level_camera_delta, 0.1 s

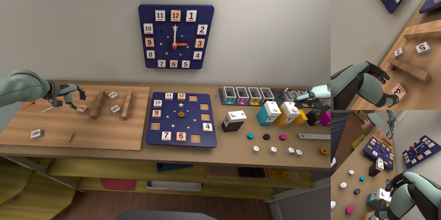R 431 388 296, 0 100 0, -89 0 45, 13, tips 14 22 91, 15 57 91, 5 37 62. L -355 481 412, 0 100 0, -31 0 -95, 38, tips 12 -14 105, 18 -64 106, 3 -64 105. Base. Head 3 44. Camera 542, -1 79 61, 100 1 0

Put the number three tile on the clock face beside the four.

R500500500500500500501t500500500i500500500m500500500 L500516500500499500501t500500500i500500500m500500500 B500500500 E500500
